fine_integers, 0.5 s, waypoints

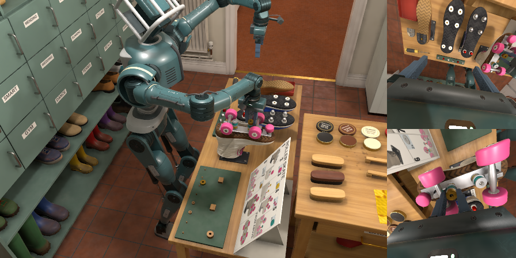R 486 -70 239, 0 0 -100, -99 14 0, 24. L 473 222 435, 0 0 -100, 0 -100 0, 110. Base. Camera 624 -1265 1257, -24 71 -66, 96 27 -7
48574,-6972,23865,20590,-23681,-2,2447,47252,22246,43479,31415,-5,11,11000,0,0,0

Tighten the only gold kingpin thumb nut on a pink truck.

48574,-6972,23870,27517,-15095,18,3947,47247,22255,43455,31416,-3,3,11000,3,-3,0
